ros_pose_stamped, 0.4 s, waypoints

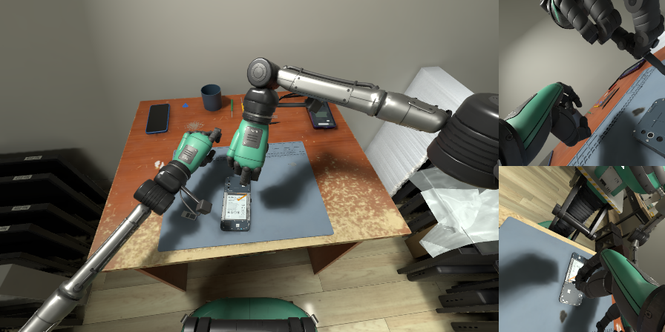R 431 -5 849, 9 9 -99, -97 22 -7, 0, tips 13 38 124, 21 48 122, 4 54 123, -9 33 67, -19 34 62. L 549 96 824, 73 -26 -63, -52 38 -76, 10, tips 17 -29 107, 18 -65 108, 6 -43 74, -10 -40 66, -21 -40 60. Base. Head 0 44. Camera 148 0 1259, 60 0 -80, 0 -100 0
right_pose: {position: {x: 0.4311, y: -0.0047, z: 0.8493}, orientation: {x: -0.623, y: 0.780, z: 0.006, w: 0.061}}
right_gripper: {position: 0.0000}
right_thumb: {thumb_x: 0.0128, thumb_y: 0.0382, thumb_z: 0.1245}
right_index: {index_x: 0.0206, index_y: 0.0481, index_z: 0.1225}
right_middle: {middle_x: 0.0041, middle_y: 0.0541, middle_z: 0.1228}
right_ring: {ring_x: -0.0088, ring_y: 0.0326, ring_z: 0.0672}
right_little: {little_x: -0.0193, little_y: 0.0341, little_z: 0.0624}
left_pose: {position: {x: 0.5485, y: 0.0958, z: 0.8245}, orientation: {x: -0.450, y: 0.783, z: -0.326, w: 0.279}}
left_gripper: {position: 0.0104}
left_thumb: {thumb_x: 0.0173, thumb_y: -0.0289, thumb_z: 0.1066}
left_index: {index_x: 0.0178, index_y: -0.0654, index_z: 0.1081}
left_middle: {middle_x: 0.0059, middle_y: -0.0432, middle_z: 0.0739}
left_ring: {ring_x: -0.0097, ring_y: -0.0399, ring_z: 0.0658}
left_little: {little_x: -0.0209, little_y: -0.0395, little_z: 0.0595}
base: {forward: 0.0000, left: 0.0000, turn_left: 0.000}
head: {pan: 0.003, tilt: 0.766}

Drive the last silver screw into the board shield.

right_pose: {position: {x: 0.4309, y: -0.0045, z: 0.8491}, orientation: {x: -0.624, y: 0.779, z: 0.006, w: 0.061}}
right_gripper: {position: 0.0004}
right_thumb: {thumb_x: 0.0110, thumb_y: 0.0461, thumb_z: 0.1217}
right_index: {index_x: 0.0203, index_y: 0.0466, index_z: 0.1220}
right_middle: {middle_x: 0.0047, middle_y: 0.0490, middle_z: 0.1203}
right_ring: {ring_x: -0.0090, ring_y: 0.0326, ring_z: 0.0668}
right_little: {little_x: -0.0183, little_y: 0.0342, little_z: 0.0626}
left_pose: {position: {x: 0.5483, y: 0.0959, z: 0.8242}, orientation: {x: -0.450, y: 0.784, z: -0.326, w: 0.279}}
left_gripper: {position: 0.0103}
left_thumb: {thumb_x: 0.0173, thumb_y: -0.0284, thumb_z: 0.1068}
left_index: {index_x: 0.0178, index_y: -0.0647, index_z: 0.1080}
left_middle: {middle_x: 0.0058, middle_y: -0.0433, middle_z: 0.0741}
left_ring: {ring_x: -0.0097, ring_y: -0.0403, ring_z: 0.0651}
left_little: {little_x: -0.0207, little_y: -0.0395, little_z: 0.0597}
base: {forward: 0.0000, left: 0.0001, turn_left: 0.000}
head: {pan: 0.004, tilt: 0.766}
